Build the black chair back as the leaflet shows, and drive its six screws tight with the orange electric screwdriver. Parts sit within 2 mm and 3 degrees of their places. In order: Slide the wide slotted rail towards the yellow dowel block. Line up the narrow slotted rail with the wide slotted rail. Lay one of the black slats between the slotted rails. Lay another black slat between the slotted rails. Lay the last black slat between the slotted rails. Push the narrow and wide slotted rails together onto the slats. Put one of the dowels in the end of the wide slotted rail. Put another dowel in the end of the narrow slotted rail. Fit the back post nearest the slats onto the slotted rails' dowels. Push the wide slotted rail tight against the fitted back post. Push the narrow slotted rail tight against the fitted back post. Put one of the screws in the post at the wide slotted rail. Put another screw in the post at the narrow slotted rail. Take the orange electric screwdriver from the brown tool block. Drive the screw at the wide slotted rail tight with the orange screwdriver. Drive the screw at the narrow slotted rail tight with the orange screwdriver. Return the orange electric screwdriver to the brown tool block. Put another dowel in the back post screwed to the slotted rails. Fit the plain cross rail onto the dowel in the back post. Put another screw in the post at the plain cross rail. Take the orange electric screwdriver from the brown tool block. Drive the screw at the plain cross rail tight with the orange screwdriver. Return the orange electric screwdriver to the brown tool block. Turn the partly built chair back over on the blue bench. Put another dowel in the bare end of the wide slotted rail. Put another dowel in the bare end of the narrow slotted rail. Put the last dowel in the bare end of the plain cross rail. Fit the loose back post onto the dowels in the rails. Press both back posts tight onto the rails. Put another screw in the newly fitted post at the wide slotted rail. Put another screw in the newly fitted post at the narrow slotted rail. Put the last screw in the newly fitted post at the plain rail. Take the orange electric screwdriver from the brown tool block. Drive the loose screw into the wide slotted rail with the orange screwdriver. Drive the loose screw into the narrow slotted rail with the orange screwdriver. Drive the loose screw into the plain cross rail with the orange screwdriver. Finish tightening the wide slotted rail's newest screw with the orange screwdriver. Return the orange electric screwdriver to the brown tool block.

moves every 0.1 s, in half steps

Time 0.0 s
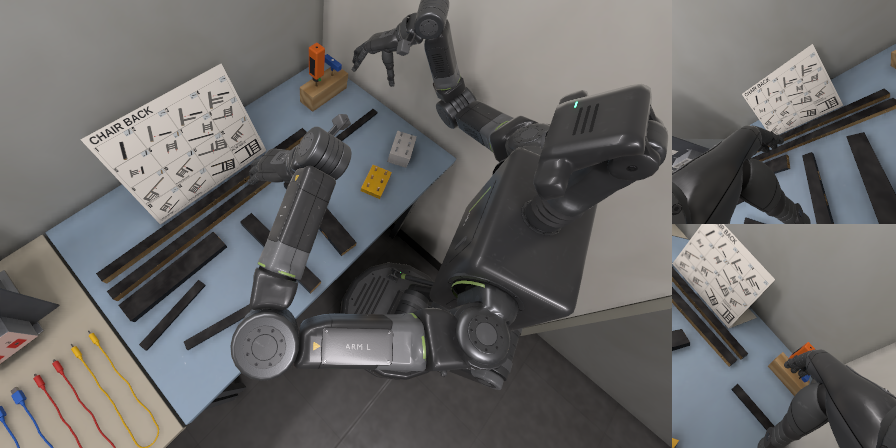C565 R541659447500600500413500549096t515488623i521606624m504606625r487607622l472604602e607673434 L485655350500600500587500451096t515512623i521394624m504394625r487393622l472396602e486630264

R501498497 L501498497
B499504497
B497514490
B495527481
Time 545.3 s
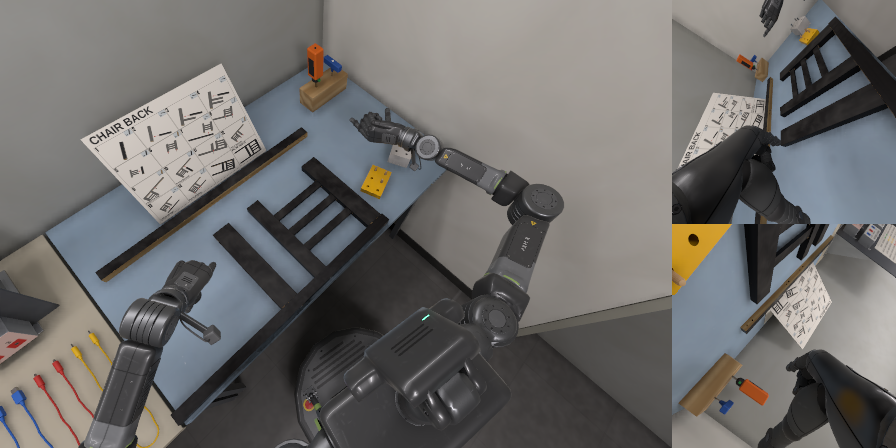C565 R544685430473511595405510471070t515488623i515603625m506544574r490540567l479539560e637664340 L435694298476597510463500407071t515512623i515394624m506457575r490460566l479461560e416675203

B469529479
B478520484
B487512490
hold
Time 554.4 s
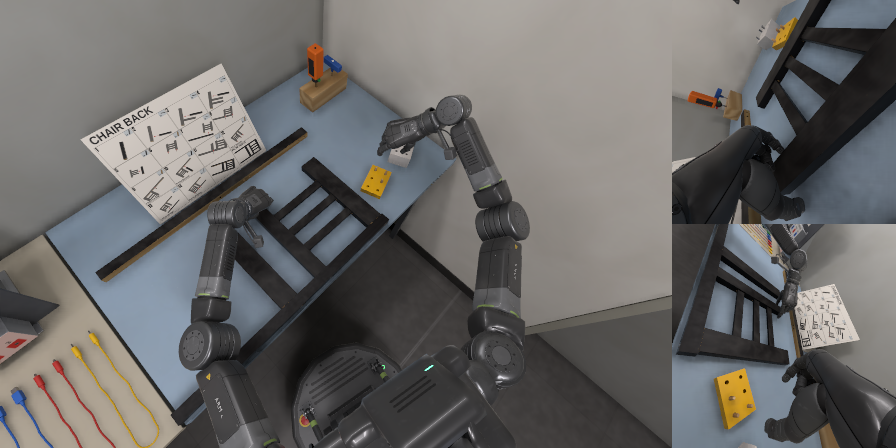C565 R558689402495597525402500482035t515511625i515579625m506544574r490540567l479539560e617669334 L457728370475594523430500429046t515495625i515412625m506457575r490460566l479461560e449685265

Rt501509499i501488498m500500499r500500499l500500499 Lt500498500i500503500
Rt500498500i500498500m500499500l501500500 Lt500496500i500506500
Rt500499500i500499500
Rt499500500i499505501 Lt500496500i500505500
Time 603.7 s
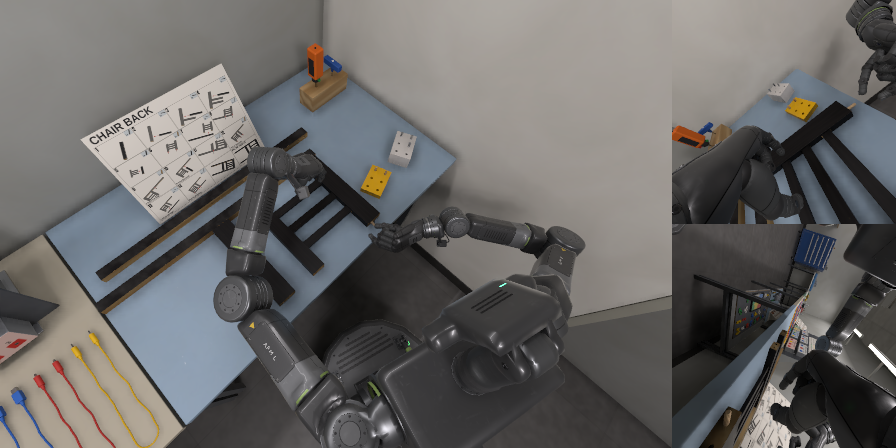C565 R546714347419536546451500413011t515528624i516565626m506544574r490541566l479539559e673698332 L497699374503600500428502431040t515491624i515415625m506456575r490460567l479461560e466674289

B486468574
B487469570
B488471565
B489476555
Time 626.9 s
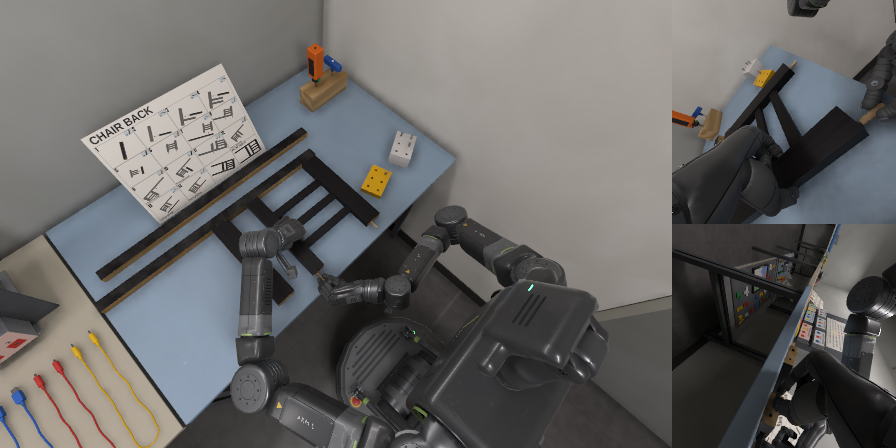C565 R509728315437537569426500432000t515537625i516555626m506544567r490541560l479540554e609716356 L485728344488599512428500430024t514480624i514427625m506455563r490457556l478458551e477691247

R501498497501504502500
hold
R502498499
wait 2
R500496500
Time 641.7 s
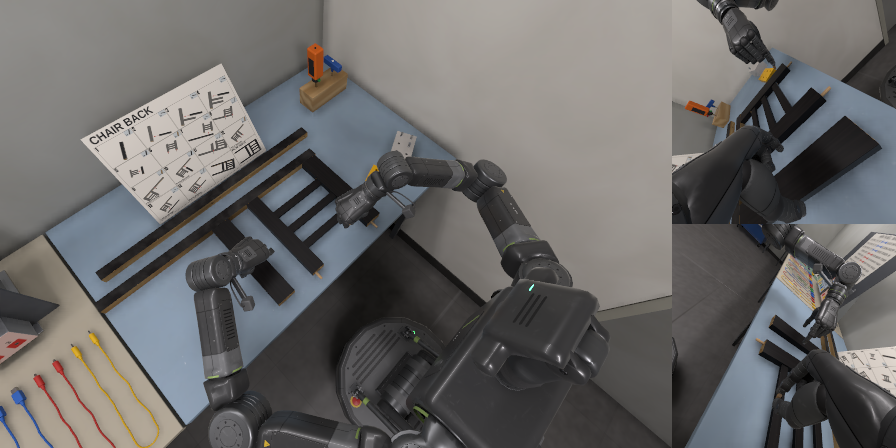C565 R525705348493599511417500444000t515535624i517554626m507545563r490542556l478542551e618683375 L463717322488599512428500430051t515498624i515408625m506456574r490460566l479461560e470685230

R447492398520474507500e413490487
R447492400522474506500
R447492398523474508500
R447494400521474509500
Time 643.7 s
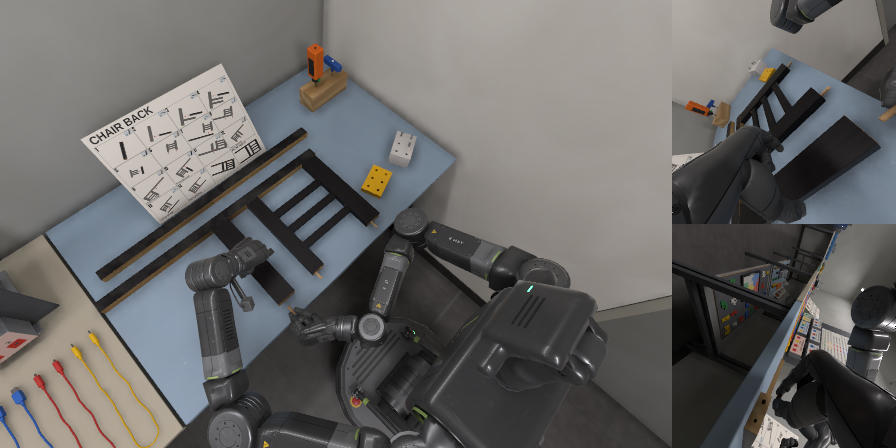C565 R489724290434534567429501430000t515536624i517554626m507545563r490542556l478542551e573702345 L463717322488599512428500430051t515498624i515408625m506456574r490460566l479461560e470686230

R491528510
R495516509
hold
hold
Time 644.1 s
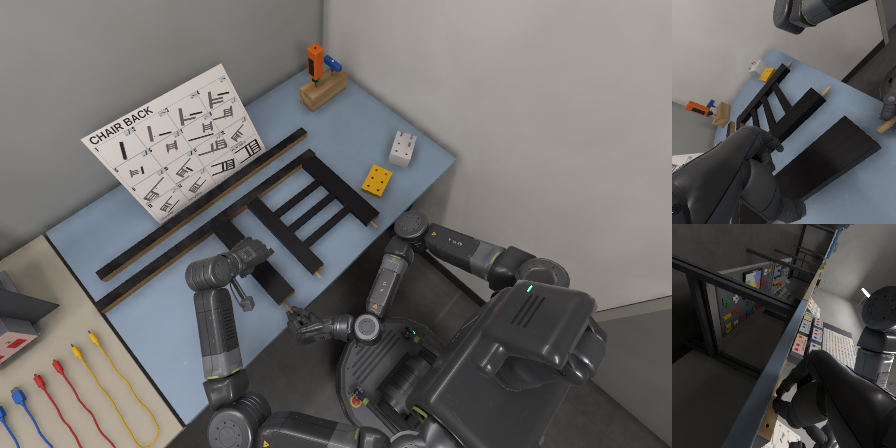C565 R488728291434533567429501430000t515536624i517554626m507545563r490542556l478542551e574704344 L463717322488599513428500430051t515498624i515408625m506456574r490460566l479461560e470686230

hold
Rt502509498r500501500
R504498500
R505498502 L505496502
hold
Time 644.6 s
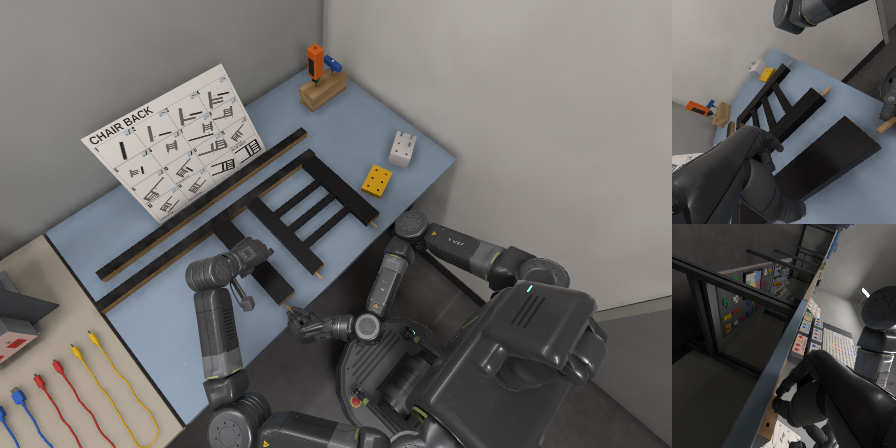C565 R488728291434533567429501430000t516536625i517554626m507545563r490543556l478542551e574704344 L463716323488599512428500430051t515498624i515408625m506456574r490460566l479461560e470686230

hold
hold
R496498506 L502516499
R489498511 L502534499
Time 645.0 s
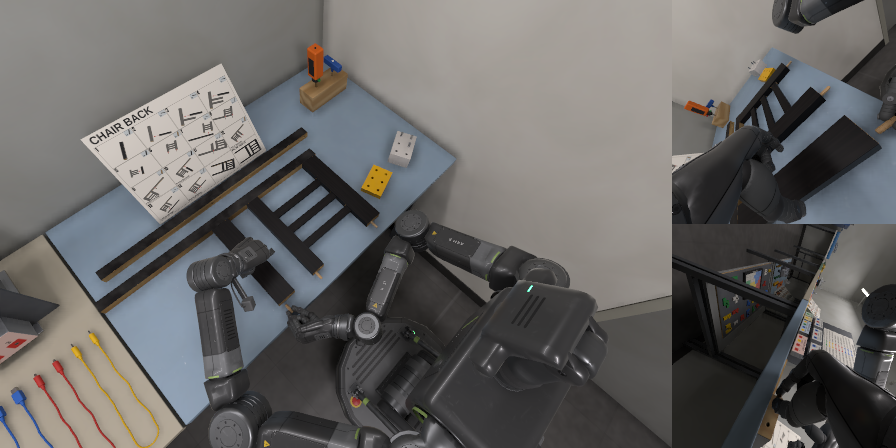C565 R488728292434533567429501430000t516536625i517554626m507545563r490543556l478542551e574704345 L463717323488599513428500430051t515498624i515408625m506456574r490460566l479461560e470686230

L502544499
R499498503499500503500 L503538501
L503530501
L502520499
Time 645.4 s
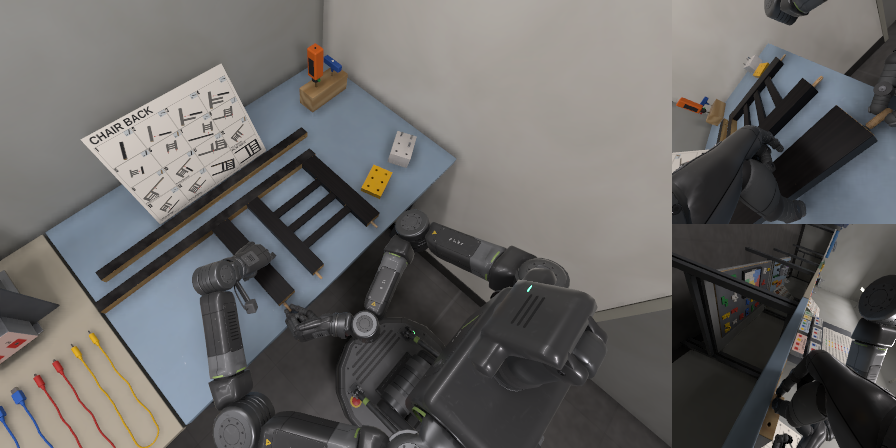C565 R486728293434533567429500430000t516536625i517554626m507545563r490543556l478542551e574704345 L463726323488599512428500430051t515498624i515408625m506456574r490460566l479461560e471690230

L502510499
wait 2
Lt500497500i500502500
Lt500495500i500505500
Lt500495500
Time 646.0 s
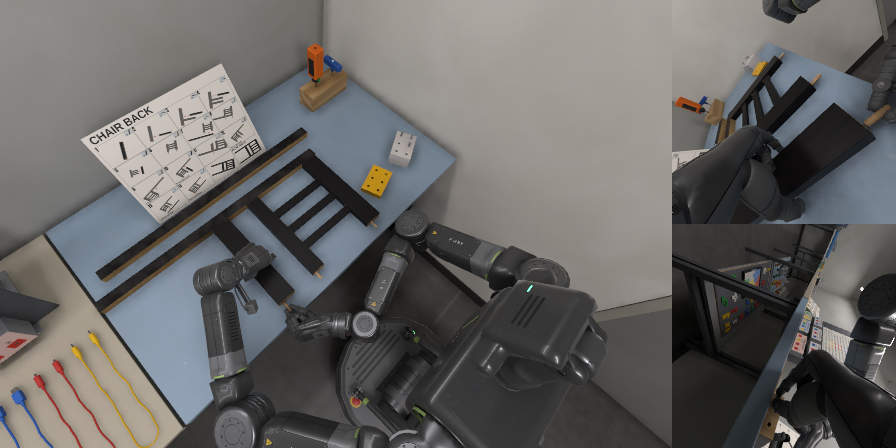C565 R487728293434533567429500430000t516536625i517554626m507545563r490543556l478542551e574704345 L463728323488599512428500430048t515496624i515410625m506456574r490460566l479461560e471691230

Lt500495500i500505500
Lt500495500i500505500
Li500505500
Lt500496500i500505500
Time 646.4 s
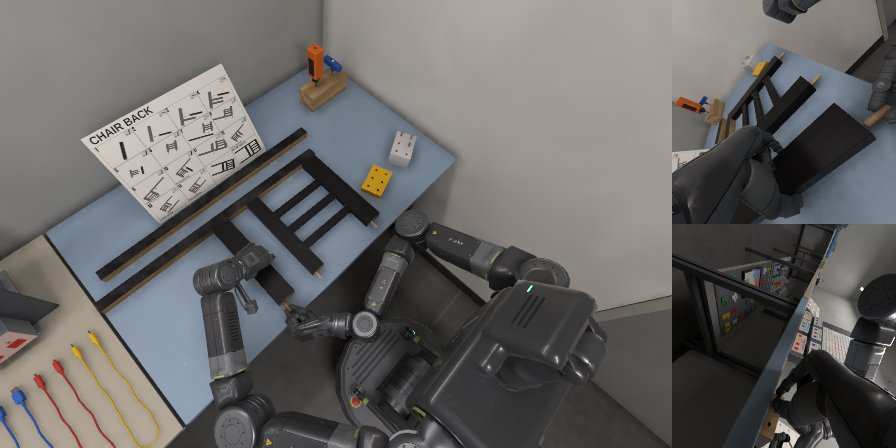C565 R486728293434533567429500430000t516536625i517554626m507545563r490543556l478542551e574704345 L463728323488599513428500430039t515490624i515417625m506456574r490460566l479461560e471691230

Lt500496500i500505500
Lt500499500i500501500
Lt500488499i501512499m500500499r500500499l500499499
Lt501476497i502524496m500500497r500500497l501500497
Lt502468494i503532493
Lm500500497r500500497l501499497
Lt503467493i504533492m500500497r500500497l501500497
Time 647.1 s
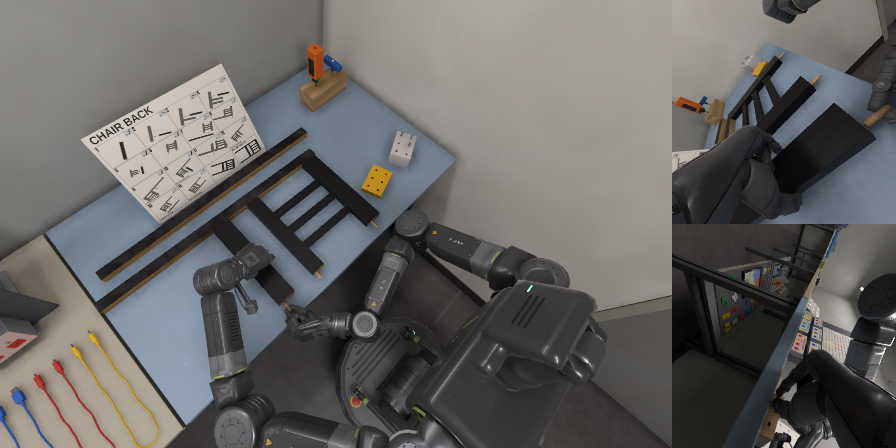C565 R487728293434533567429500430000t516536625i517554626m507545563r490543556l478542551e574704345 L463728323488599512428500430035t515488624i514420625m506456571r490460563l479461557e471691230

Lm500500497
Lm500500497r500500497l500500498
Lm500500497r500500497l500500498
L504498499
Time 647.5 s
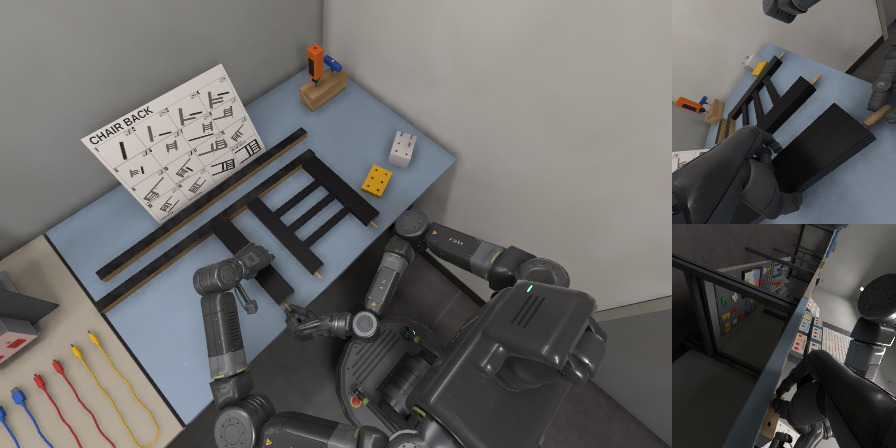C565 R486728293434533567429500430000t516536625i517554626m507545563r490543556l478542551e574704345 L463728323488599512428500430035t515488624i515420625m506456567r490460560l479461554e471691230

R501496502 Lm500500497r500499497l500499498
R499494503
hold
Lm500499498r499499499l500499499
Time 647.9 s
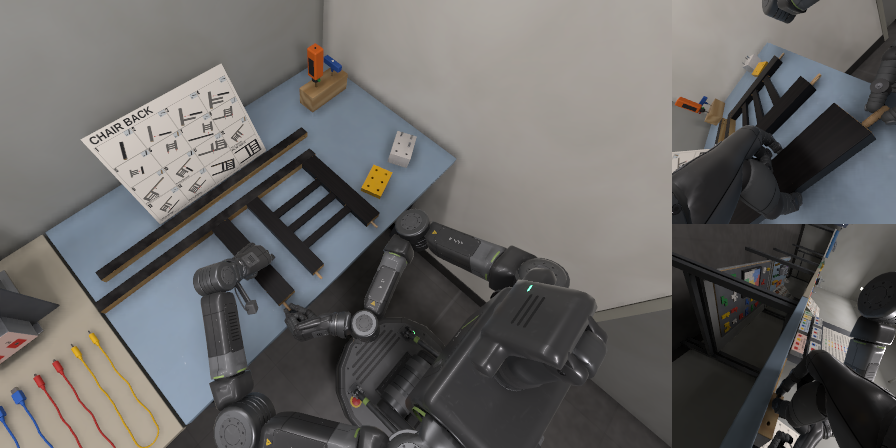C565 R486728293434533567429500430000t516536625i517554626m507545563r490543556l478542551e574704345 L463728323488599513428500430035t515488624i515420625m506456563r490459557l478459551e471691229

hold
hold
Lr500498499l500499500
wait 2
R500498500
R499498503
R499498503
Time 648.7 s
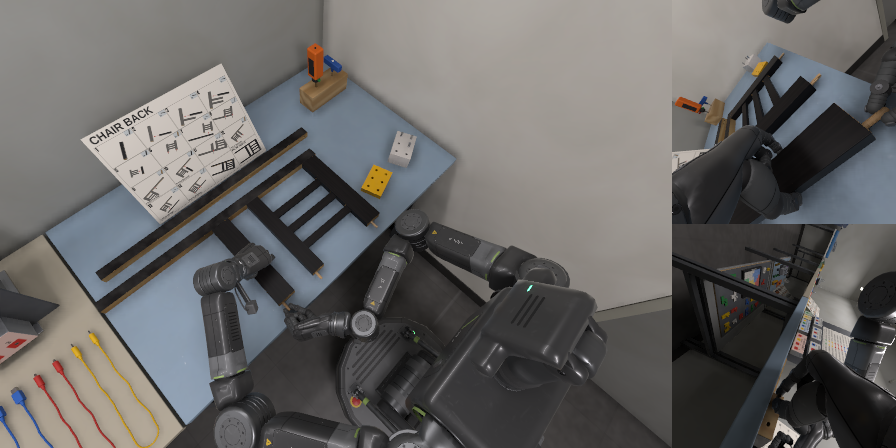C565 R486728293433533567429500430000t516536625i517554626m507545563r490543556l478542551e574704345 L463728323488599512428500430036t515488624i515419625m506455563r490457556l478458551e471691229

R500498504
R498498505
R498498505
R498498505
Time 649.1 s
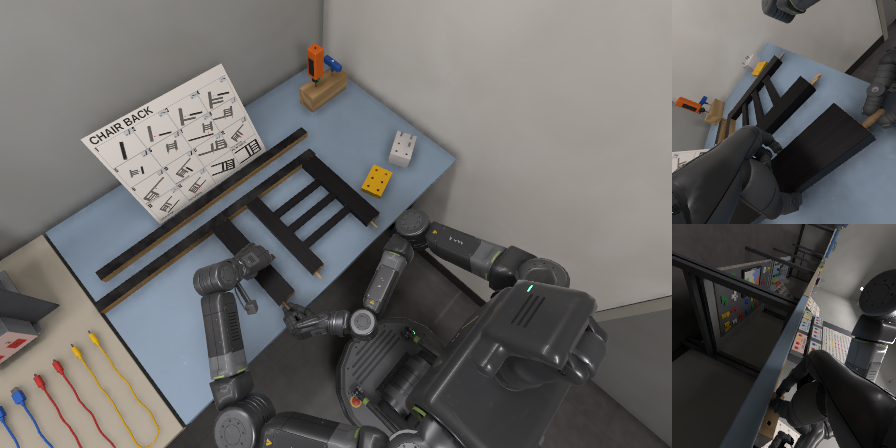C565 R485728294433533567429500430000t516535625i517553626m507545563r490543556l478542551e574704345 L463728323488599512428500430036t515488624i515420625m506455563r490457556l478458551e471691229

R498498505
hold
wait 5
R502498499
hold
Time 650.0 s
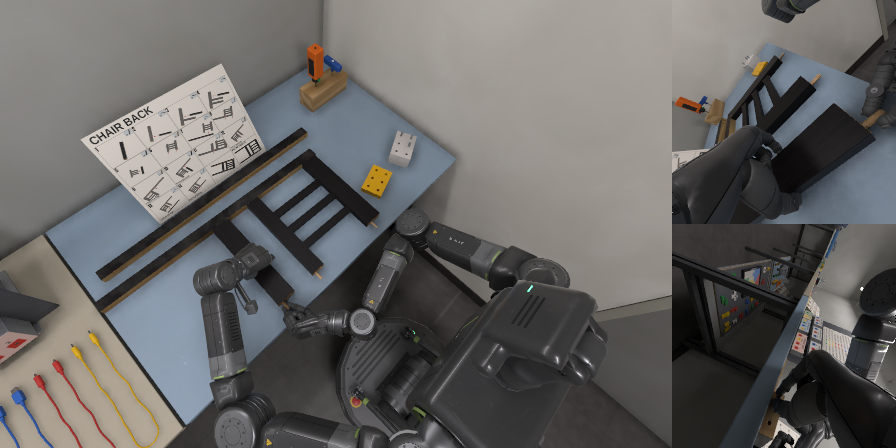C565 R485728294434533567429500430000t516535625i517553626m507545563r490543556l478542551e574703345 L463728323488599512428500430036t515488624i515420625m506455563r490457556l478458551e471691229

Rt501510497i501491497
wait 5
Rt501507498i501494498 Lt502476496i502523496
Rt500502499i500498499 Lt501493500i501507500
Rt500499500i500501500 Lt500501500i500499500
Rt500499500i500501500 Lt500501500i500499500
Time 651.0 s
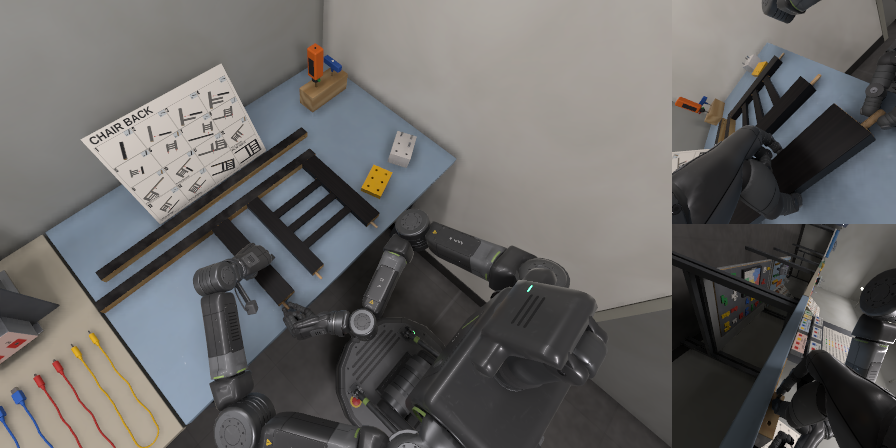C565 R485728294434533567429500430000t516534625i516554626m507545563r490543556l478542551e574704345 L463728323488599512428500430038t514489625i515418626m506455563r490457556l478458551e471691229

Rt500498500i500502500 Lt500501500i500498500
Rt500498500i500503500 Lt500502500i500498500
Rt500494500i499508500m500500502r500499502l500499501 Lt501506500i501494500m500501502r500501502l500501501
Rt500494500i499509500m500500504r500497503l501498503 Lt501510500i501490500m500501506r500502504l501502503
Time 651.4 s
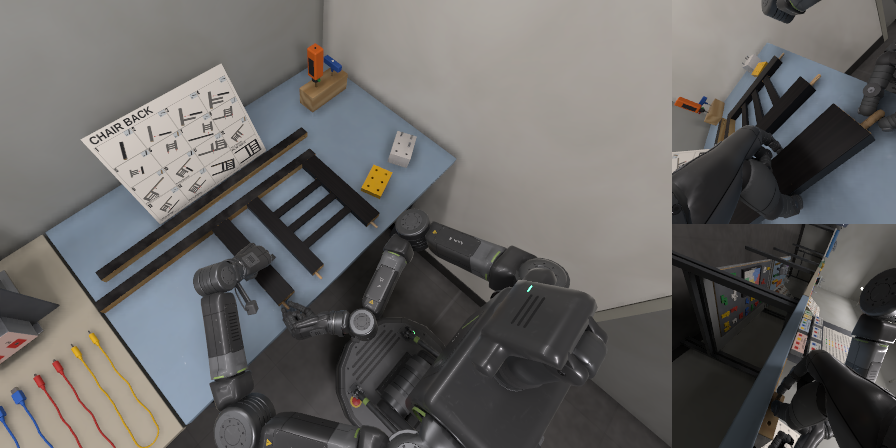C565 R485728294434533567429500430005t516531625i516558626m507545563r490543556l478542551e574704345 L463728322488599512428500430042t514492625i515415626m506455563r490457556l478458551e471691229

Rt500497500m500499504r500498506l500499503 Lt500507500i500493500m500502507r500503505l501502506
Rt499500500m500499507r500500504l501499505 Lm500501507r500501506l500501504
Rr500500503 Lm500500506
Rm499501504r500500502l500500503 Lr500499503l500500502
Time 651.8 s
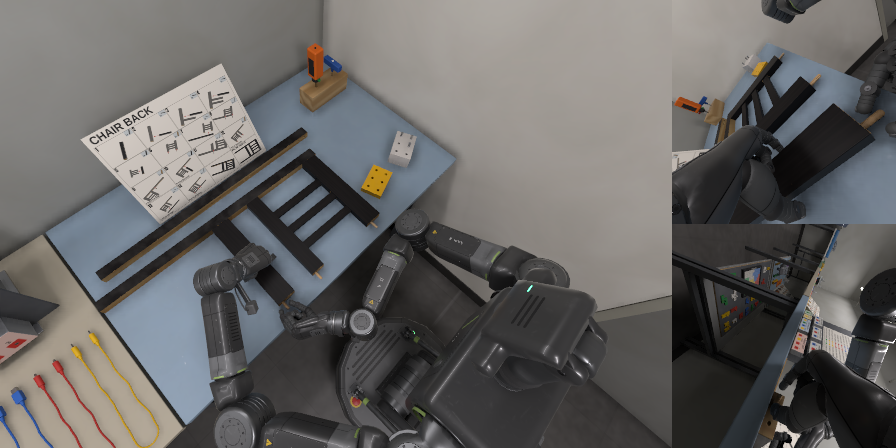C565 R485728294434533567429500430011t515528625i515565626m507543569r490541562l478540556e574704345 L463728323488599512428500430052t515499625i515408626m506457571r490459562l478460556e471691229

Rm499500502r500500502l500500502 Lr500500502
Rm500500502r500500502l500500502 Lt501499500r500500502
Rm500500502r500500502 Ll500500501
Rm500500502r500500502 Lr500501501l500500501
Rl501499501 Lr500501501
R506496498 L503492501
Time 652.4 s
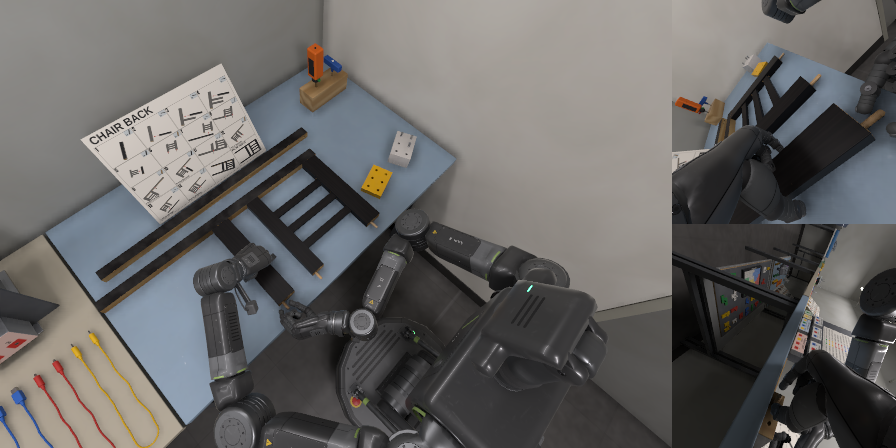C565 R485728294434533567429500430010t515529625i515565626m506544574r490541565l478539559e574704345 L463728323488599513428500430051t515498625i515408626m506457574r490460566l478460559e471691229

R515490488r500499501 L503468501
R522478480 L503444501l501501501
R522452480 L502440499
R518432486 L504452499
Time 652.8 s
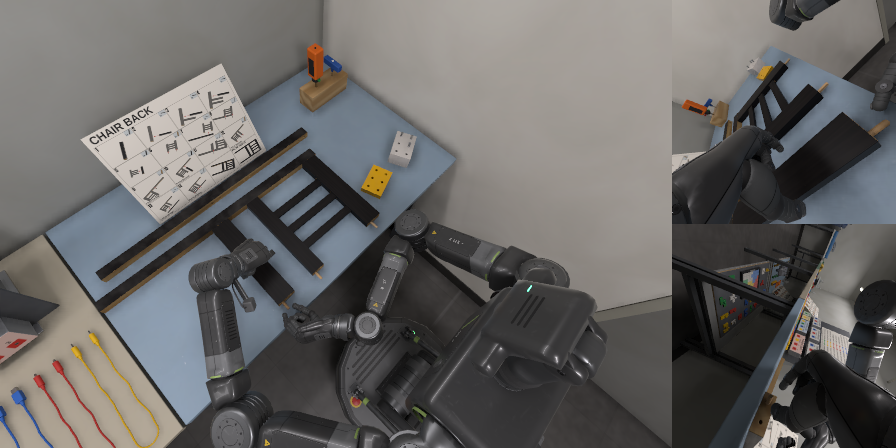C565 R488723291433533567429500430010t515529625i515565626m506543574r490540566l479539560e573703345 L463719323488598513428500430051t515498625i515408626m506457574r490460566l479461559e470687230

R512436491e482470503 L502472499
R507454495
R503474497
hold
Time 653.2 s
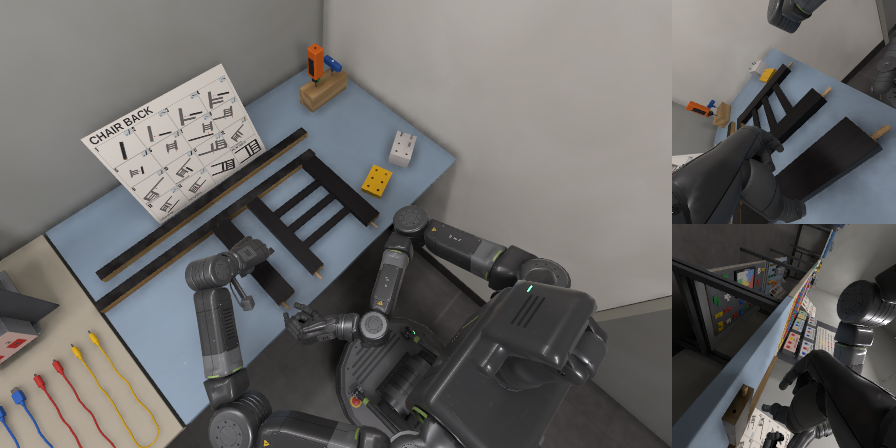C565 R489714290434533567429500430010t515529625i515565626m506543574r490540566l479539560e571698345 L463716323488599513428500430051t515498625i515408626m506457574r490460566l479461560e470686231

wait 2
R503498501 Lt500501500i500499500m500500502
Lt500504500i502495500m499498514r500500504l500500502
Lt500509500i504490500m498488535r499497528l502504514
Lt500511499i505489499m498458547r496470552l498488540
